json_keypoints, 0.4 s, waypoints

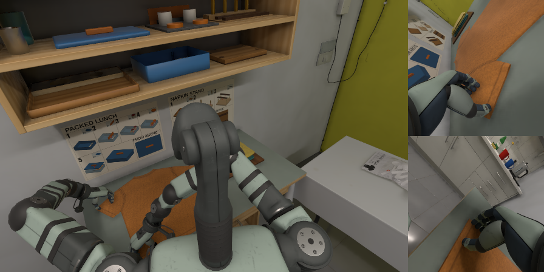R 276 231 17, -1 0 -100, -33 94 0, 34, tips 13 16 104, 18 62 105, 3 62 105, -10 63 102. L 538 430 14, 5 3 -100, -56 83 0, 42, tips 13 -12 104, 18 -66 105, 4 -67 105, -10 -67 102. Base. Camera -189 35 800, 83 -9 -55, -14 -99 -6
{"right": {"points": [276.9, 231.7, 136.6, 285.1, 206.2, 16.6, 267.5, 256.8, 16.6], "thumb": [12.6, 16.2, 104.4], "index": [17.7, 62.4, 105.3], "middle": [3.4, 62.3, 105.4], "ring": [-10.4, 62.7, 102.3]}, "left": {"points": [532.6, 425.8, 133.4, 520.8, 455.6, 13.7, 555.3, 404.1, 13.6], "thumb": [12.9, -12.0, 104.2], "index": [17.6, -66.4, 105.3], "middle": [3.5, -66.7, 105.1], "ring": [-10.4, -67.2, 102.2]}, "base": [0.0, 0.0, 0.000]}

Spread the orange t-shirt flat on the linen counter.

{"right": {"points": [276.8, 230.9, 130.0, 285.0, 205.6, 10.1, 267.4, 255.9, 10.0], "thumb": [12.8, 16.7, 104.7], "index": [17.6, 62.7, 105.5], "middle": [3.4, 62.0, 105.1], "ring": [-10.4, 63.2, 102.3]}, "left": {"points": [532.8, 426.0, 129.4, 520.8, 456.1, 9.8, 555.5, 404.5, 9.5], "thumb": [13.1, -11.6, 104.3], "index": [17.7, -67.2, 105.3], "middle": [3.5, -66.6, 105.1], "ring": [-10.4, -67.0, 102.2]}}
